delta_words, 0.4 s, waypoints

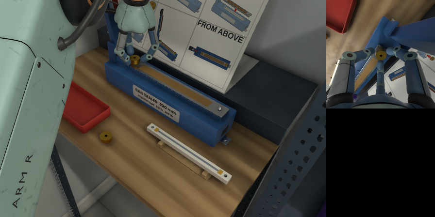R -58 413 614, -6 100 5, 59 0 81, 32, tips 0 -24 147, 21 12 147, -21 12 147. Base. Camera 517, 3 70 72, 100 -4 0

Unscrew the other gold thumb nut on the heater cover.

R down 5 tipaway 0 close 23t500512497i487492495m512493495 B500500500
